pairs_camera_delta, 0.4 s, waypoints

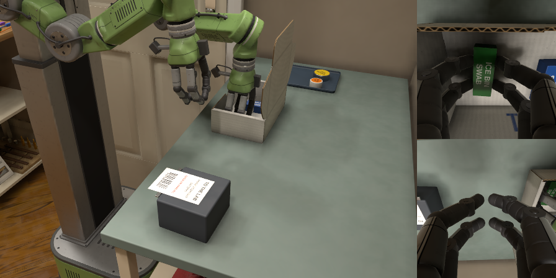R -31 -99 925, 16 85 50, 38 -52 77, 4, tips 19 -10 147, 18 10 147, -18 11 147, -18 -10 147. L 92 -66 1125, -1 83 56, 41 -50 76, 23, tips 19 16 146, 18 -22 146, -18 -24 146, -18 14 146. Base. Camera 597, 0 -83 -55

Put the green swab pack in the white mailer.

R: position x=+0 y=+0 z=+0 grip=-1 thumb thumb_x=+0 thumb_y=-1 thumb_z=+0 index index_x=+0 index_y=+0 index_z=+0 middle middle_x=+0 middle_y=+0 middle_z=+0 ring ring_x=+0 ring_y=+0 ring_z=+0 | L: position x=+0 y=+7 z=+4 rotation rx=-0.3 ry=+0.2 rz=-0.2 grip=-15 thumb thumb_x=+0 thumb_y=-8 thumb_z=-3 index index_x=+0 index_y=+12 index_z=-4 middle middle_x=+0 middle_y=+13 middle_z=-4 ring ring_x=+0 ring_y=-13 ring_z=-5 | base forward=+0 left=+0 turn_left=+0.0
